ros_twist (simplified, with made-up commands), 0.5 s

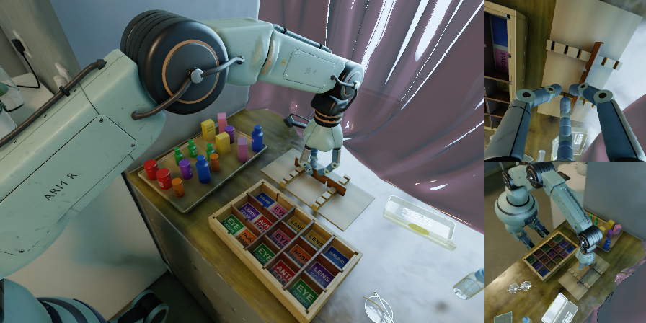R 598 -162 83, -3 1 -100, 92 -39 -3, 15, tips 0 -16 147, 13 8 147, -14 8 147. Base. Camera 102 -340 573, 55 48 -68, 64 -77 -3

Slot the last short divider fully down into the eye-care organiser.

twist: {linear: {x: 0.071, y: -0.004, z: -0.028}, angular: {x: -0.01, y: -0.03, z: 0.43}}
gripper: {position: 0.016}
thumb: {thumb_x: 0.000, thumb_y: 0.000, thumb_z: 0.000}
index: {index_x: 0.000, index_y: 0.000, index_z: 0.000}
middle: {middle_x: 0.000, middle_y: 0.000, middle_z: 0.000}
cmd_vel: {linear: {x: 0.000, y: 0.000}, angular: {z: 0.000}}
